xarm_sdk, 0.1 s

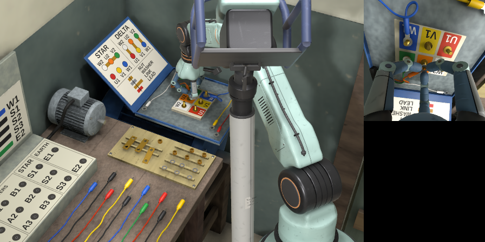R 589 60 36, 0 -1 -100, -39 92 -1, 12, tips 0 -14 132, 12 6 133, -12 7 132. Base. Camera -847 685 1344, 68 -28 -67, -37 -93 2
arm.set_servo_cartesian([588.6, 60.0, 36.0, -179.6, 0.0, -156.8])
arm.set_gripper_position(71)
arm.move_thumb(0.0, -14.4, 132.4)
arm.move_index(12.4, 6.5, 132.6)
arm.move_middle(-11.7, 6.7, 132.1)
base.move(0.0, 0.0, 0.0)

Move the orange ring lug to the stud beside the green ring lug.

arm.set_servo_cartesian([588.2, 60.9, 30.3, -179.6, 0.0, -156.8])
arm.set_gripper_position(0)
arm.move_thumb(0.0, -12.1, 130.8)
arm.move_index(9.5, 4.5, 130.6)
arm.move_middle(-8.7, 4.7, 130.0)
